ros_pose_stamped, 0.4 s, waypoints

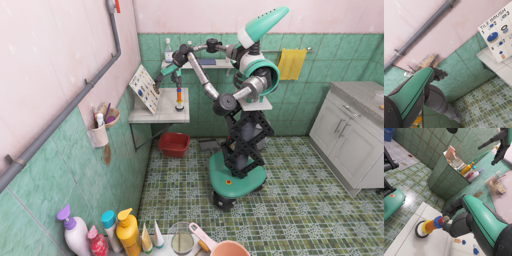R 497 -148 1040, 1 4 -100, 0 100 4, 11, tips 15 32 124, 24 58 125, 6 58 125, -10 43 56, -22 42 51. L 538 203 1195, 0 0 -100, -100 0 0, 96, tips 15 12 123, 21 -106 124, 4 -106 125, -13 -107 122, -28 -104 102. Base. Camera 435 1240 1660, -2 -81 -59, -100 2 1
right_pose: {position: {x: 0.4970, y: -0.1476, z: 1.0404}, orientation: {x: 0.002, y: 1.000, z: 0.019, w: 0.003}}
right_gripper: {position: 0.0109}
right_thumb: {thumb_x: 0.0146, thumb_y: 0.0323, thumb_z: 0.1241}
right_index: {index_x: 0.0239, index_y: 0.0582, index_z: 0.1254}
right_middle: {middle_x: 0.0060, middle_y: 0.0584, middle_z: 0.1250}
right_ring: {ring_x: -0.0101, ring_y: 0.0432, ring_z: 0.0560}
right_little: {little_x: -0.0220, little_y: 0.0419, little_z: 0.0508}
left_pose: {position: {x: 0.5380, y: 0.2031, z: 1.1952}, orientation: {x: 0.707, y: -0.707, z: -0.001, w: 0.002}}
left_gripper: {position: 0.0960}
left_thumb: {thumb_x: 0.0151, thumb_y: 0.0120, thumb_z: 0.1231}
left_index: {index_x: 0.0211, index_y: -0.1057, index_z: 0.1242}
left_middle: {middle_x: 0.0040, middle_y: -0.1062, middle_z: 0.1253}
left_ring: {ring_x: -0.0125, ring_y: -0.1069, ring_z: 0.1215}
left_little: {little_x: -0.0281, little_y: -0.1044, little_z: 0.1022}
base: {forward: 0.0000, left: 0.0000, turn_left: 0.000}

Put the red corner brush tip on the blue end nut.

right_pose: {position: {x: 0.4970, y: -0.1476, z: 1.0384}, orientation: {x: 0.002, y: 1.000, z: 0.019, w: 0.003}}
right_gripper: {position: 0.0000}
right_thumb: {thumb_x: 0.0162, thumb_y: 0.0449, thumb_z: 0.1209}
right_index: {index_x: 0.0223, index_y: 0.0505, index_z: 0.1228}
right_middle: {middle_x: 0.0059, middle_y: 0.0526, middle_z: 0.1223}
right_ring: {ring_x: -0.0103, ring_y: 0.0428, ring_z: 0.0555}
right_little: {little_x: -0.0211, little_y: 0.0406, little_z: 0.0520}
left_pose: {position: {x: 0.5377, y: 0.2031, z: 1.1946}, orientation: {x: 0.707, y: -0.707, z: -0.001, w: 0.001}}
base: {forward: -0.0002, left: -0.0002, turn_left: 0.000}
